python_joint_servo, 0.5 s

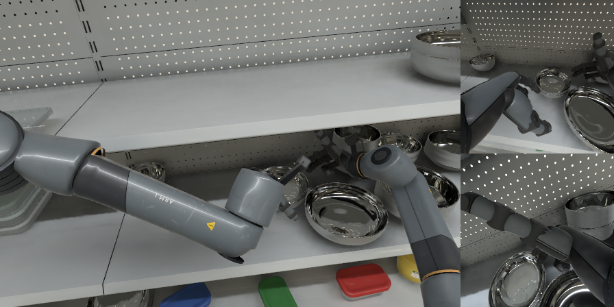R joints 7 63 9 74 -75 54 -163, 611 -446 106, 30 77 -56, 91 -41 -7, 39, tips 124 0 31, 25 61 125, 6 51 121, -13 34 64. L joints 123 6 -95 95 69 -68 163, 448 -321 135, 17 -54 -82, -91 -41 8, 45, tips 17 -4 124, 27 -88 125, 6 -44 75, -13 -40 67. Torso joints 665. Camera 1 -197 571, 84 -5 -54, -10 -99 -7
right.servo_j([0.130, 1.100, 0.160, 1.285, -1.305, 0.949, -2.844])
right.gripper.move(0.039)
right.move_thumb(0.124, 0.000, 0.031)
right.move_index(0.025, 0.061, 0.125)
right.move_middle(0.006, 0.051, 0.121)
right.move_ring(-0.013, 0.034, 0.064)
left.servo_j([2.154, 0.105, -1.649, 1.658, 1.197, -1.186, 2.845])
left.gripper.move(0.045)
left.move_thumb(0.017, -0.004, 0.124)
left.move_index(0.027, -0.088, 0.125)
left.move_middle(0.006, -0.044, 0.075)
left.move_ring(-0.013, -0.040, 0.067)
torso.move(0.665)

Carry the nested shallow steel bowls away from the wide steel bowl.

right.servo_j([0.452, 1.093, -0.033, 0.909, -1.270, 1.193, -2.821])
right.gripper.move(0.040)
right.move_index(0.025, 0.062, 0.125)
right.move_middle(0.006, 0.051, 0.122)
right.move_ring(-0.012, 0.034, 0.064)
left.servo_j([1.860, 0.018, -1.691, 1.450, 0.805, -1.324, 2.953])
